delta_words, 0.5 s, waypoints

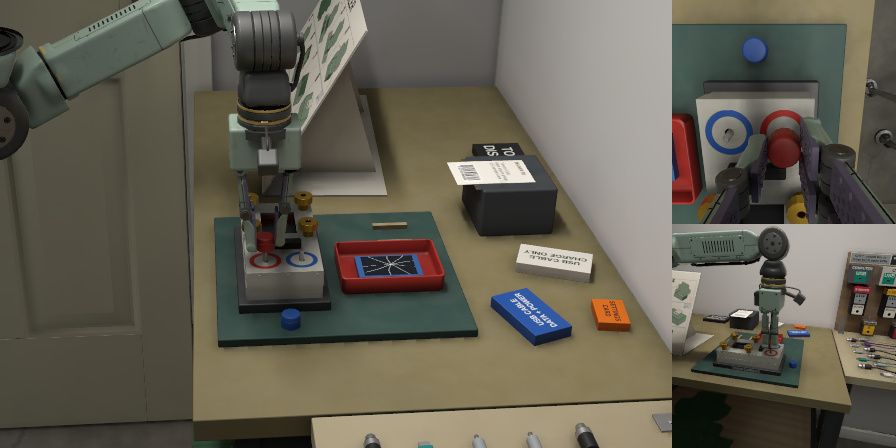R -72 658 1224, 0 100 0, -99 0 -10, 22. Camera 767, 1 47 88, 100 -2 0

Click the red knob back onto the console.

R down 17 tipaway 0 close 22
